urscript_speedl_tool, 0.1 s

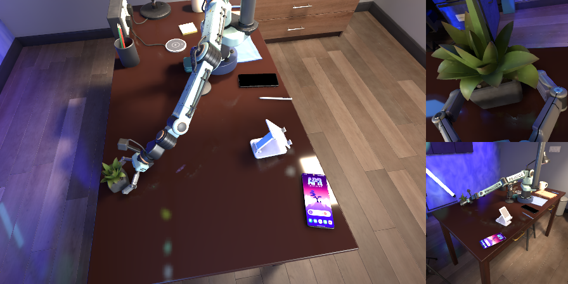R -298 657 293, -76 53 -37, -43 0 90, 84. Camera 677, -2 84 54, 100 2 0

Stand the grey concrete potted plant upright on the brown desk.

speedl(in_tool([0.000, 0.000, 0.000, 0.00, 0.00, 0.00]), a=5)
rq_move(22)
